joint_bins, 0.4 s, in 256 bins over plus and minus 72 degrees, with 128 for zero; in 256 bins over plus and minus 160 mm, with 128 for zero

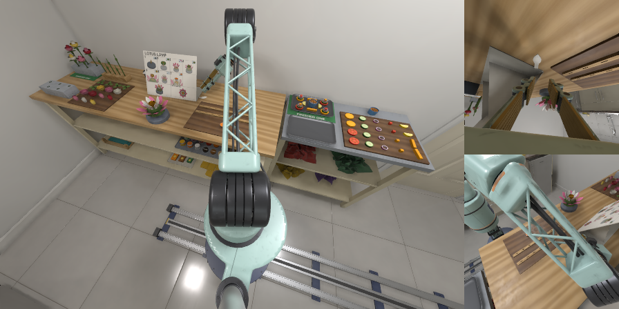R joints 73 70 54 46 85 53, 531 -823 94, 59 51 -63, -62 78 5, 40. Torso joints 165. Base. Camera 3 141 745, 18 -55 -81, -95 -31 0

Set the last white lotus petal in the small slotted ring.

127 132 126 130 124 126 57 128 128 128 128
